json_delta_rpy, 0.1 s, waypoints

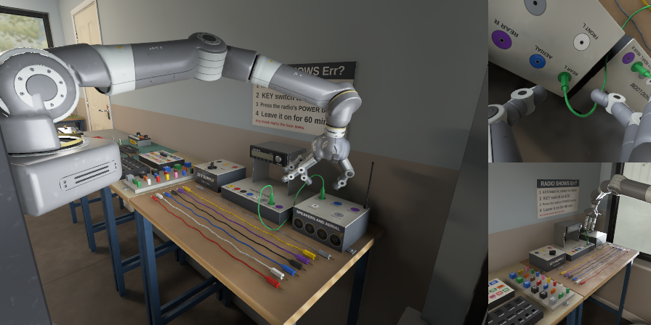R 601 -481 1003, 18 11 -98, -15 99 9, 66, tips 0 -47 171, 30 123 158, 0 43 172, -30 124 157. Base. Camera -263 -507 1323, 90 32 -29, 34 -94 1

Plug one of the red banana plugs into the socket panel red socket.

{"arm": {"position": {"x": -52.2, "y": 12.2, "z": 68.3}, "rotation": {"roll": 0.1, "pitch": 0.2, "yaw": 0.0}, "grip": 0.42, "thumb": {"thumb_x": 0.0, "thumb_y": 1.8, "thumb_z": -0.6}, "index": {"index_x": 0.0, "index_y": 2.6, "index_z": -2.8}, "middle": {"middle_x": 0.0, "middle_y": 0.8, "middle_z": 0.6}, "ring": {"ring_x": 0.0, "ring_y": 0.4, "ring_z": -0.4}}, "base": {"forward": -0.9, "left": 0.0, "turn_left": 0.0}}
